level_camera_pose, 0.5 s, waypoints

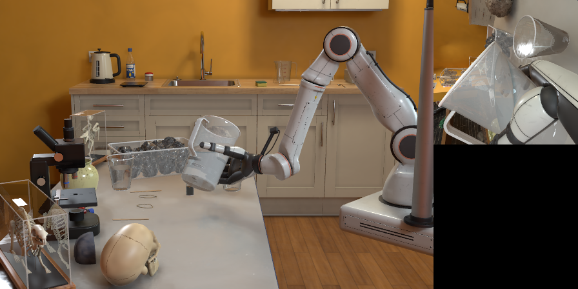R -44 434 1973, -96 -27 6, -11 55 83, 132, tips 14 -5 177, 29 155 171, 3 141 178, -18 144 173, -40 149 144. Camera 604, 0 20 98, 100 0 0
R489609743404473506489555583132t500500500i500500500m500500500r500500500l500500500

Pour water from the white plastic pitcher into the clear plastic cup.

R490607743406467508485562577117t508526504i500489505m502486500r500495501l500499501
